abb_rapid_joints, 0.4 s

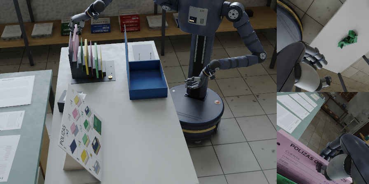R joints -38 134 14 71 76 -52 82, 628 -622 1096, 16 -27 -95, 51 -80 32, 7, tips 15 37 124, 19 59 125, 4 59 124, -13 60 121, -28 56 109. L joints 8 42 -47 118 49 -52 157, 389 42 737, 33 -92 -21, 7 -20 98, 24, tips 15 -28 124, 21 -66 125, 4 -66 125, -12 -67 122, -28 -69 109. Torso joints 644. Base. Camera 2092 494 2046, -71 -34 -62, -42 91 -2
T_ROB_R: MoveAbsJ [-38.0,134.1,14.2,71.5,75.8,-52.0,81.5], vmax, fine, tool0;
T_ROB_R: g_MoveTo 7.0;
T_ROB_R: Set_thumb [14.8,37.2,124.0];
T_ROB_R: Set_index [19.3,59.1,125.3];
T_ROB_R: Set_middle [4.4,59.3,124.2];
T_ROB_R: Set_ring [-12.8,59.9,120.6];
T_ROB_R: Set_little [-28.0,56.3,109.1];
T_ROB_L: MoveAbsJ [8.2,41.9,-46.6,118.2,48.6,-52.1,157.0], vmax, fine, tool0;
T_ROB_L: g_MoveTo 23.8;
T_ROB_L: Set_thumb [15.3,-27.6,123.9];
T_ROB_L: Set_index [20.8,-66.4,125.1];
T_ROB_L: Set_middle [3.9,-66.4,125.3];
T_ROB_L: Set_ring [-12.3,-66.6,121.9];
T_ROB_L: Set_little [-27.9,-69.2,108.7];
Set_torso [643.9];
Set_base [0.0,0.0,0.0];

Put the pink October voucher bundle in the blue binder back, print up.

T_ROB_R: MoveAbsJ [-43.6,135.6,26.9,47.4,102.9,-65.2,45.8], vmax, fine, tool0;
T_ROB_R: g_MoveTo 0.0;
T_ROB_R: Set_thumb [18.1,65.2,111.2];
T_ROB_R: Set_index [20.4,41.6,118.7];
T_ROB_R: Set_middle [4.4,53.2,122.2];
T_ROB_R: Set_ring [-12.5,57.9,119.9];
T_ROB_R: Set_little [-27.9,57.1,109.0];
T_ROB_L: g_MoveTo 24.0;
T_ROB_L: Set_thumb [15.4,-27.4,124.0];
T_ROB_L: Set_index [20.7,-66.5,125.1];
T_ROB_L: Set_ring [-12.2,-66.6,121.8];
T_ROB_L: Set_little [-28.0,-69.2,108.7];
Set_base [0.1,0.0,0.0];
